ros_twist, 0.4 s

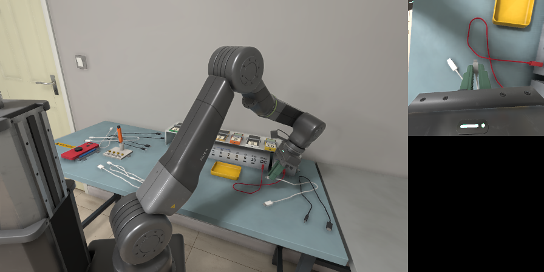R 512 229 83, -38 9 -92, 24 97 0, 10. Base. Camera 144 -355 505, 15 91 -40, 99 -14 5

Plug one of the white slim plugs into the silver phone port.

twist: {linear: {x: 0.083, y: 0.054, z: 0.062}, angular: {x: -0.01, y: -0.01, z: -1.27}}
gripper: {position: 0.000}
cmd_vel: {linear: {x: 0.000, y: 0.000}, angular: {z: 0.000}}
